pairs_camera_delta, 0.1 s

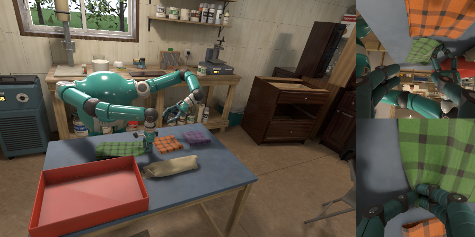R -167 180 1083, -15 84 53, -35 -54 76, 0, tips 0 -6 141, 12 8 144, -12 9 144. L -65 1 1164, -79 61 -6, 42 46 -78, 49, tips 0 34 146, 12 -33 147, -12 -32 147. Base. Camera 689, 11 -88 -46

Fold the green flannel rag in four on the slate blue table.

R: position x=+1 y=+3 z=-2 rotation rx=-0.1 ry=+0.0 rz=+0.0 thumb thumb_x=+0 thumb_y=+13 thumb_z=-6 index index_x=+0 index_y=-12 index_z=-5 middle middle_x=+0 middle_y=-12 middle_z=-5 | L: position x=+0 y=+0 z=+0 rotation rx=+0.0 ry=+0.1 rz=+0.0 grip=+1 thumb thumb_x=+0 thumb_y=+0 thumb_z=+0 middle middle_x=+0 middle_y=+0 middle_z=+0
